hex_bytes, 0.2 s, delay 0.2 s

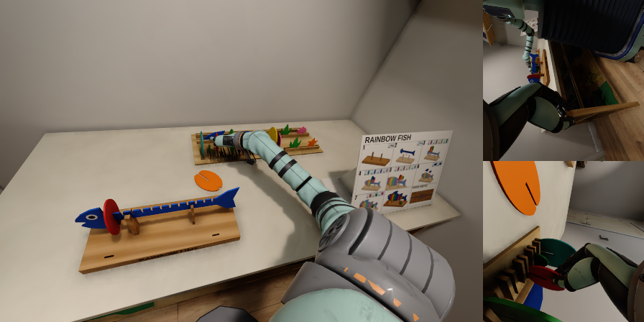R -37 476 593, -30 57 77, -95 -15 -26, 1, tips 13 31 105, 18 43 106, 4 46 105. L -542 474 -292, -35 84 41, -75 1 -66, 10, tips 13 -28 104, 18 -51 105, 3 -51 105. Base. Head -45 37. Camera 1326, 9 69 72, 99 -13 0

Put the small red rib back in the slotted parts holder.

8177F7818800800800FFF800800800800800800800800800800800800800800800DDF800800800800800800800800800800800800800800
